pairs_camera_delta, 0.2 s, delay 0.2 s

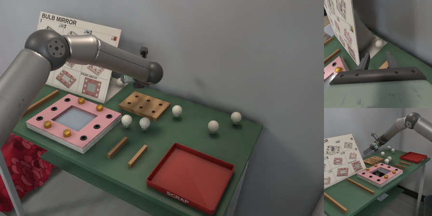R -128 -118 1193, -42 -1 91, 91 -5 42, 48. Base. Camera 702, 3 -81 -58

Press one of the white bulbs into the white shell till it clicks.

position x=-28 y=+2 z=+71 rotation rx=+3.7 ry=-0.4 rz=-0.5 | base forward=+0 left=+0 turn_left=+0.0
